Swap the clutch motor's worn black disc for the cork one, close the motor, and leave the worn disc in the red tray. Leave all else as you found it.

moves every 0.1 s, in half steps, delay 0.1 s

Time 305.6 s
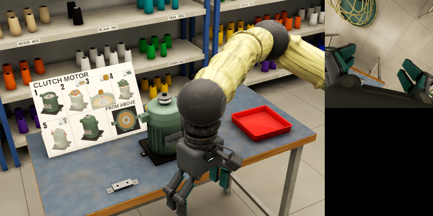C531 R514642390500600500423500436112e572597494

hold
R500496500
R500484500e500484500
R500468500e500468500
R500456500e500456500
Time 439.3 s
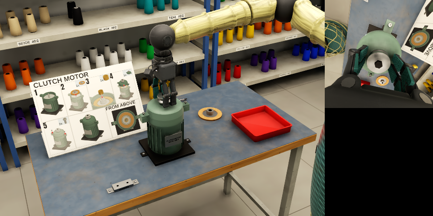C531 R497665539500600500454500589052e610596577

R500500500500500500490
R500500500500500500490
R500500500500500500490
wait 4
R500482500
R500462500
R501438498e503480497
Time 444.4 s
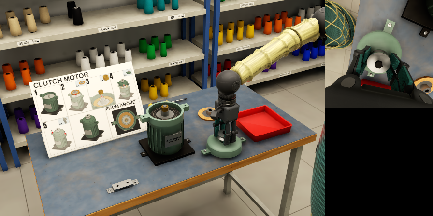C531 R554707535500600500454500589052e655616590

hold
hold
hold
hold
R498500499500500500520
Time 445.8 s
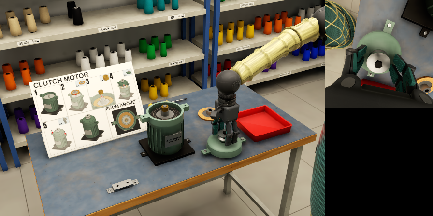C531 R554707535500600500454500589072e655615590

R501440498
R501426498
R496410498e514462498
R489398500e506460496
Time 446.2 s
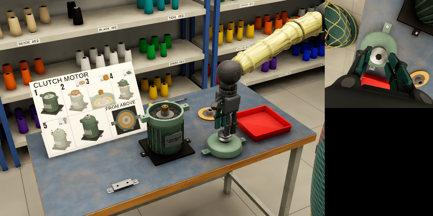C531 R554693535500600500454500589044e658608589

R466404502e482460496
R439416503
R415442503
R399460505
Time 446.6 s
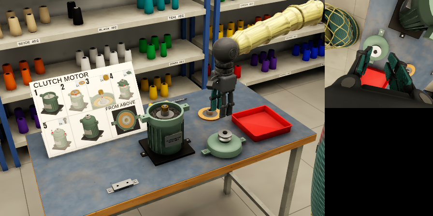C531 R545673536500600500454500589044e649599588

R395470505
R395470505e410486481
R395472505e411492479
R395472505e412490475
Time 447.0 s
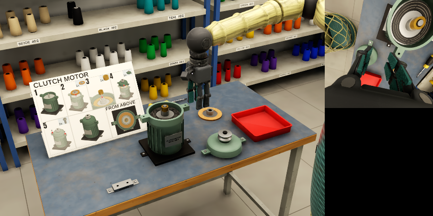C531 R523667537501600500454501589044e629596583

R398472506e416490473
R408476504e427492473
R430482503e444496479
R453488503
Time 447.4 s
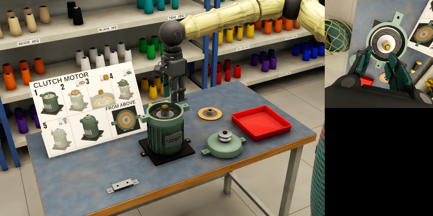C531 R502661538501600499454501589044e612594578

R477494503
hold
hold
hold
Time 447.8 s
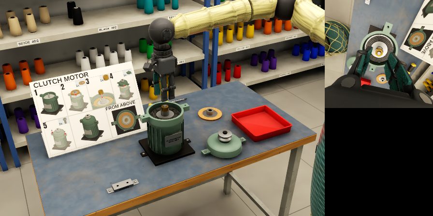C531 R497660539500600500454500589044e610594577

hold
hold
R500518500
R500536500
R500548500
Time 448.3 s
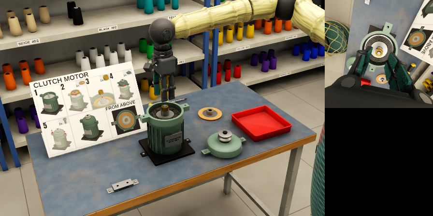C531 R497663539500600500454500589044e610596577

R502546501
R502542501
R500534500
R501520498
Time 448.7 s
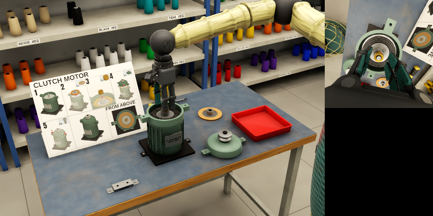C531 R498672539500600500454500589044e609600578

hold
hold
R500500500500500500460
R498500499500500500460
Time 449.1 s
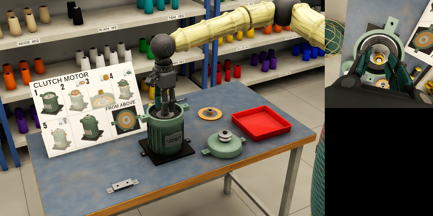C531 R498674539500600500454500589032e609600578

R498500499500500500460
hold
hold
hold
R500482500
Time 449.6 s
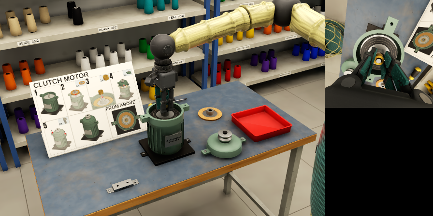C531 R497674539500600500454500589022e609600578

R502464501
R511450505
R524452515e529486509
R549478533
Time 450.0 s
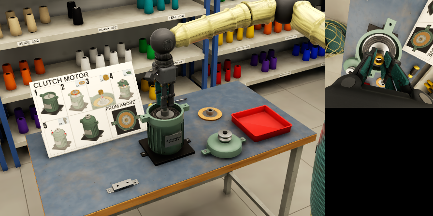C531 R499666540500600500454500589022e613596578

R572512548
R584526556
R587528555
R585526554
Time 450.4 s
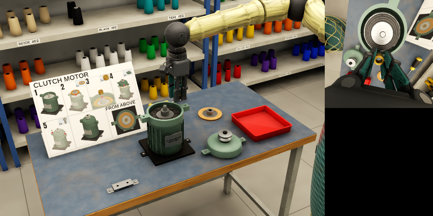C531 R515668550500600500454500589022e631598585

R583528553e594520521
R583530553e591526517
R582536552
R572550546
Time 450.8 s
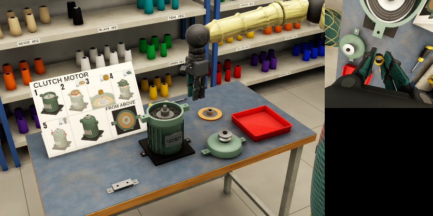C531 R533675562500600500454500589022e651603588

R558570537
R536588523
R517598510e509544504
R505598502e498544504
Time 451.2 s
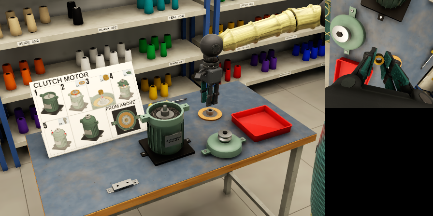C531 R544691569500600500454500589022e659611590

R501592498e490542502
R501576498
R500560500
R498544499
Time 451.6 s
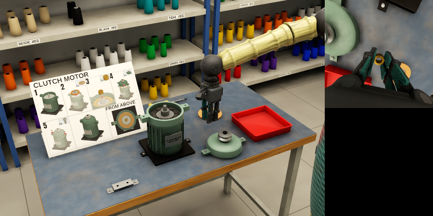C531 R544710569501600500454500589022e656618590

R501534498
R501520498
hold
hold
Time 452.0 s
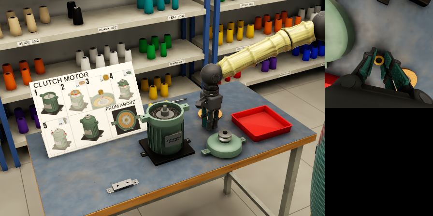C531 R544716569500600500454500589022e655620590

hold
R498500499
R498506499
R500510500
R501510498
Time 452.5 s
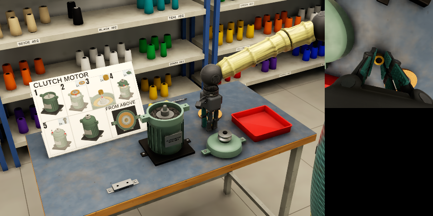C531 R544717569500600500454500589022e655621590

R501510498
R498510499
R500498500
hold
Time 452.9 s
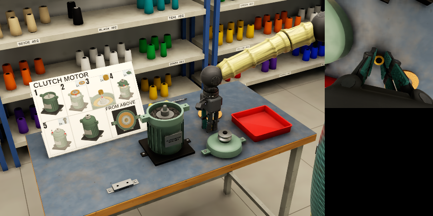C531 R544718569500600500454500589022e655621590

hold
R499500497
hold
hold
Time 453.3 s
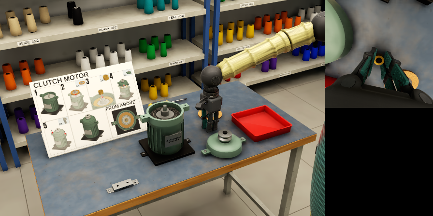C531 R544718569500600500454500589022e655621590

R500500500500500500522
hold
hold
hold
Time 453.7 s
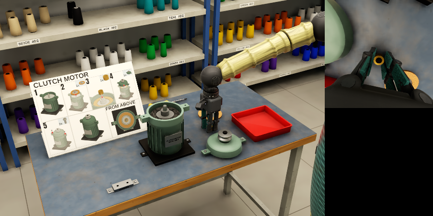C531 R544718569500600500454500589042e655621590

hold
hold
R500480500
R500460500500500500504
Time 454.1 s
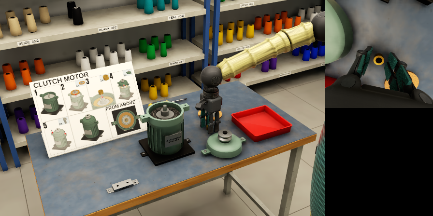C531 R544717569500600500454500589044e655620590

R499442497
R499430497
R500412500e516466499
R500400500e514464498
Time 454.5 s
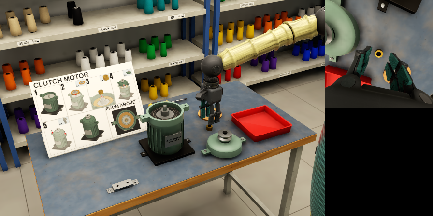C531 R544699569500600500454500589048e658613590

R496394498e512458497
R490394493e500454496
R472404480e480458495
R451418469e454464495
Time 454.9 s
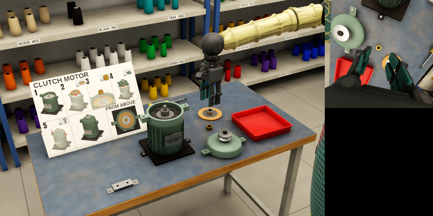C531 R540677566500600500454500589048e658604589

R432442456e431472493
R418462448
R412476442
R411480440
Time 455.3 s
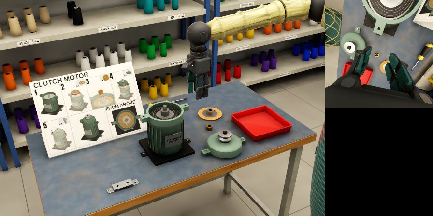C531 R523669555501600500454500589048e640599586

R413480441
R412480442e406494475
R417482445
R424484450
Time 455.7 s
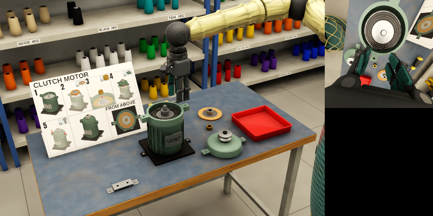C531 R506666544501600500454501589048e619596581

R443486461
R463490475
R483496488
hold
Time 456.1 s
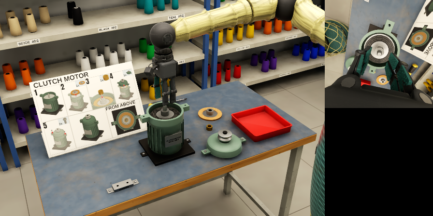C531 R497664538501600500454500589048e610595576

R500500500
hold
R500502500
R500518500
R502534501
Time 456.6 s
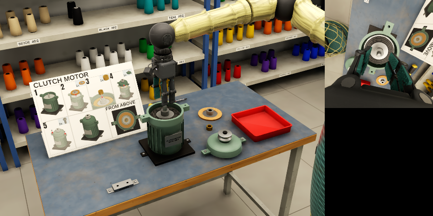C531 R497665538500600500454500589048e610595577

R499544502
R500544500
R501542498
R500534500
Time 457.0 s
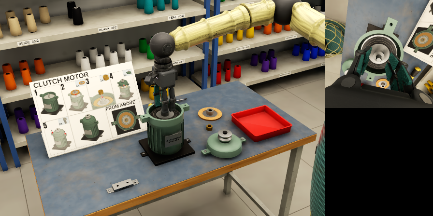C531 R497675539500600500454500589048e609599577

R500518500
R501506498
R501500498
R500500500500500500460
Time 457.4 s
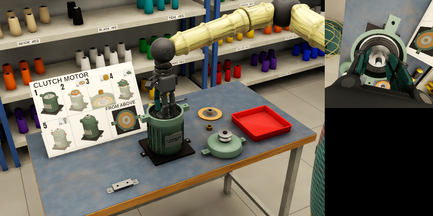C531 R497677539500600500454500589048e609601577

R500500500500500500460
R501500498500500500460
R500498500500500500490
R500498500500500500490
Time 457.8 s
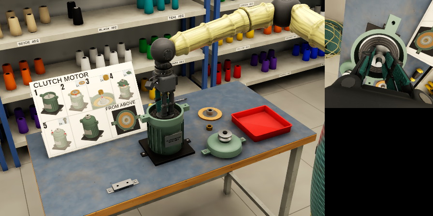C531 R497677539500600500454500589029e609601577

R500498500500500500490
hold
hold
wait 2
R501482498e502498501
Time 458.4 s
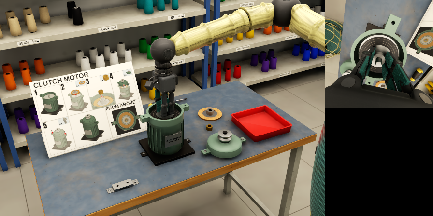C531 R497677539500600500454500589029e609601577

R501462498e504490500
R500444500
R500434500
R504420502
